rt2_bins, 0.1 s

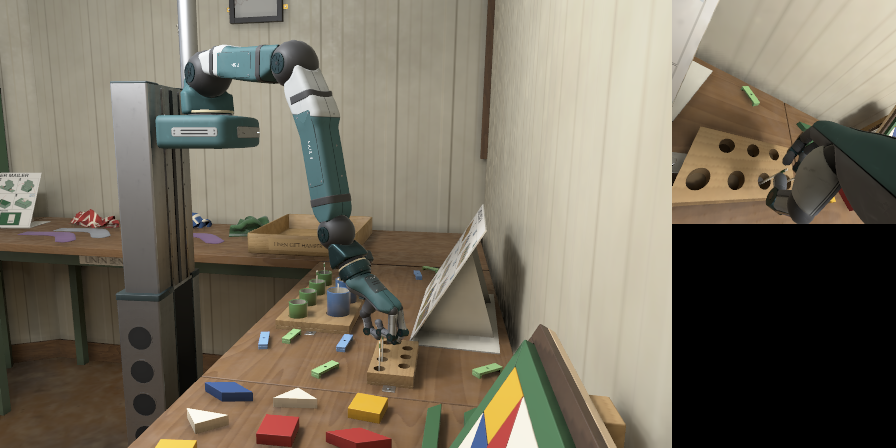R 517 -355 58, 0 0 -100, 78 -63 0, 7, tips 18 31 106, 18 63 107, 6 44 74. Base. Camera 534 -1296 456, -11 98 -17, 99 11 0

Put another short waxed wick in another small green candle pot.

0 128 128 128 128 128 128 236 128 128 128 128 128 128 128 128 128 128 128 128
